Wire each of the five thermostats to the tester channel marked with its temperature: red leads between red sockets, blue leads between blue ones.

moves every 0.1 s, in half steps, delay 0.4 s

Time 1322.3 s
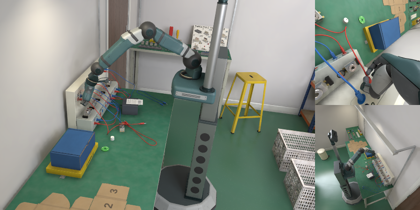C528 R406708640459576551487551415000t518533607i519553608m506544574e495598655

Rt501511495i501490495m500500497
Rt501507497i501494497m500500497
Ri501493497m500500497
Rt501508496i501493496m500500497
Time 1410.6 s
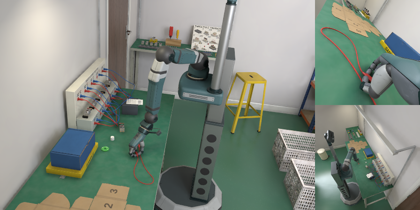C528 R491755574505600492423499436001t520534606i519555609m507544566e520617612

R503502498520446540500
R504502500515448543500
R504504500512450546500
R504504502508454551500
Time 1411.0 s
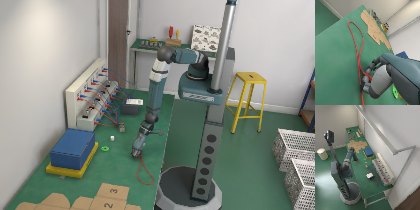C528 R490755574482598508454499411001t519534606i520555608m507544563e521617611

R504504502505458553500
R504504502501466551500
R504504502500474545500
R501504502500484531500
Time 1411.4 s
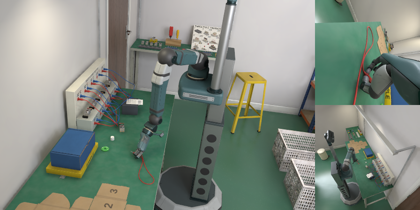C528 R490754574450587505488499401001t519534606i520555608m507545563e523619609

R501502502501492516500
R499494503
R501482502
R500470500
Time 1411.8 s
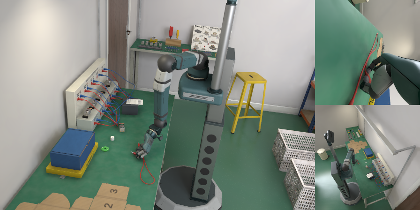C528 R489754573425566492510499401001t519534606i520556609m507545563e523627606

R500462500t499502499i500493496
R500470500t499501499i500494497m500500501
R500484500m500500502
Rt500502499i501493497
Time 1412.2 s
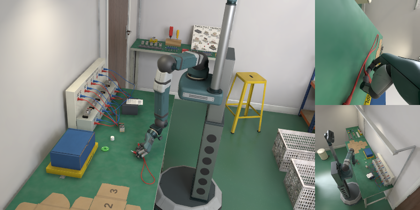C528 R489751574423563491512500401001t519534606i520556609m507545563e523627606

Ri501493496
Rt500504498i501492495m500500499
Ri501491495
Rt500505497
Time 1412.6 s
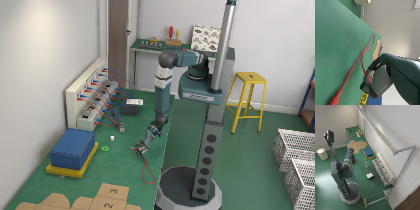C528 R489746573423563491512500401002t518534606i519556609m507545564e524622607

Rm500500499
hold
R500500500
hold
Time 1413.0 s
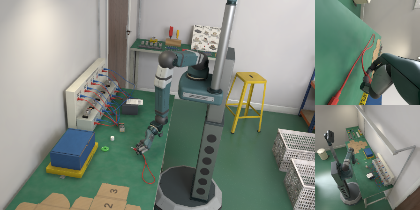C528 R489746574423563491512500401001t518534607i519555609m507545564e524622607

hold
hold
hold
hold
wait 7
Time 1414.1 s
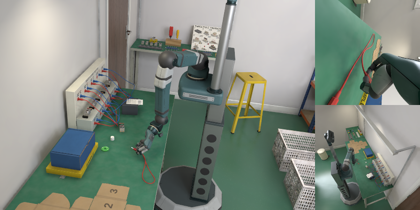C528 R489746573423563491512500401001t519534606i518555609m507545563e524622607

hold
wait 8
Rt499504498i502491494
hold
hold
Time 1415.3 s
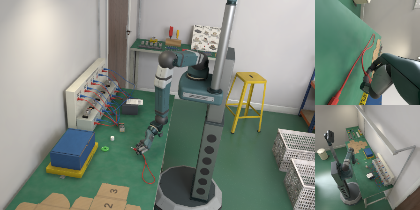C528 R489746573423563491512500401001t519534606i518555609m507545563e524622607

hold
hold
hold
hold
hold
